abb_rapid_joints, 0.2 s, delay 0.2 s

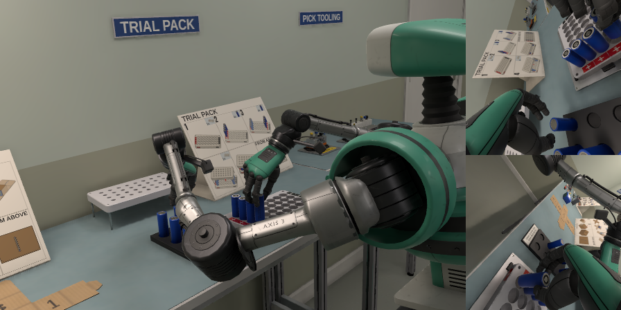R joints 83 26 -67 105 76 -69 -22, 480 70 100, 28 0 -96, 0 100 0, 18, tips 15 30 124, 24 64 125, 6 63 125, -10 42 56, -22 42 51. L joints 69 41 -39 85 72 -74 -47, 647 207 104, 35 14 -93, -38 93 0, 32, tips 15 -23 124, 24 -70 125, 6 -70 125, -10 -40 66, -22 -39 59. Torso joints 208. Base. Camera -276 846 529, 71 -65 -27, -69 -72 -6
T_ROB_R: MoveAbsJ [82.6,26.5,-66.8,105.1,75.7,-68.6,-22.0], vmax, fine, tool0;
T_ROB_R: g_MoveTo 18.3;
T_ROB_R: Set_thumb [14.9,29.8,123.6];
T_ROB_R: Set_index [24.4,63.5,125.0];
T_ROB_R: Set_middle [6.0,62.8,125.1];
T_ROB_R: Set_ring [-9.8,42.2,56.2];
T_ROB_R: Set_little [-21.9,41.6,51.1];
T_ROB_L: MoveAbsJ [69.0,40.5,-38.7,84.8,71.6,-73.9,-47.0], vmax, fine, tool0;
T_ROB_L: g_MoveTo 31.7;
T_ROB_L: Set_thumb [15.3,-23.5,124.1];
T_ROB_L: Set_index [23.9,-70.3,125.5];
T_ROB_L: Set_middle [6.0,-70.0,125.0];
T_ROB_L: Set_ring [-10.2,-39.8,65.5];
T_ROB_L: Set_little [-21.5,-38.6,59.5];
Set_torso [208.2];
Set_base [0.0,0.0,0.0];

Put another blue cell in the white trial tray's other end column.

T_ROB_R: MoveAbsJ [81.8,27.0,-67.4,105.9,73.9,-67.3,-22.1], vmax, fine, tool0;
T_ROB_R: g_MoveTo 3.8;
T_ROB_R: Set_thumb [16.8,47.0,118.1];
T_ROB_R: Set_index [22.6,54.1,122.1];
T_ROB_R: Set_middle [5.4,54.2,121.6];
T_ROB_R: Set_ring [-9.9,42.0,56.2];
T_ROB_R: Set_little [-21.6,41.6,51.0];
T_ROB_L: g_MoveTo 31.8;
T_ROB_L: Set_thumb [14.6,-24.0,124.1];
T_ROB_L: Set_index [23.9,-69.4,125.5];
T_ROB_L: Set_middle [6.0,-69.8,124.9];
T_ROB_L: Set_ring [-10.3,-39.9,65.3];
T_ROB_L: Set_little [-20.8,-38.7,59.0];
Set_base [-0.2,0.0,0.0];
